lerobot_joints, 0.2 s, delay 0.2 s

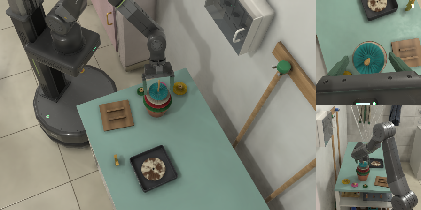R joints -1 36 91 -34 43 -101, 614 -130 172, 26 -37 -89, -82 -57 0, 104. Torso joints 441. Base. Camera 887 -887 1454, -17 47 -87, 91 42 5
{"j1.pos": -0.8, "j2.pos": 36.2, "j3.pos": 90.5, "j4.pos": -33.9, "j5.pos": 42.6, "j6.pos": -100.8, "grip.pos": 94, "t1.pos": 441.2, "forward.pos": 0.0, "left.pos": 0.0, "turn_left.pos": 0.0}

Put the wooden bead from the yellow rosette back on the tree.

{"j1.pos": -1.1, "j2.pos": 34.8, "j3.pos": 89.7, "j4.pos": -32.4, "j5.pos": 43.9, "j6.pos": -103.8, "grip.pos": 94, "t1.pos": 441.3, "forward.pos": -0.1, "left.pos": 0.1, "turn_left.pos": 0.0}
